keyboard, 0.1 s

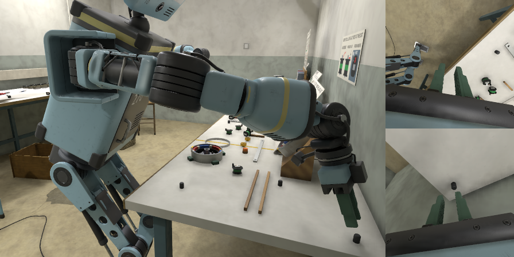R 332 324 461, 30 92 -25, 64 0 77, 24. L 41 217 1371, -1 100 -1, 99 1 15, 21. Base. Camera 385, 0 28 96, 100 0 0

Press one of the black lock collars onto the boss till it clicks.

R> d3 f10 s1
